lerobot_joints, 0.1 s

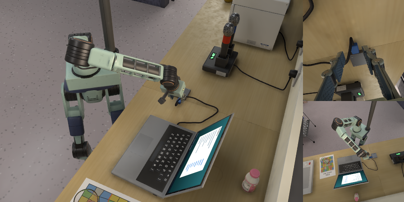R joints 2 58 69 104 149 -52 107, 272 422 76, -39 28 -88, -57 -82 -1, 44. Torso joints 394. Camera 1216 119 1074, -68 13 -72, 19 98 0
{"j1.pos": 2.1, "j2.pos": 58.2, "j3.pos": 68.6, "j4.pos": 103.5, "j5.pos": 149.3, "j6.pos": -51.8, "j7.pos": 107.3, "grip.pos": 32, "t1.pos": 394.3}

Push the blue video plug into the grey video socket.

{"j1.pos": 4.2, "j2.pos": 59.3, "j3.pos": 69.4, "j4.pos": 106.0, "j5.pos": 147.5, "j6.pos": -48.7, "j7.pos": 111.5, "grip.pos": 32, "t1.pos": 393.8}
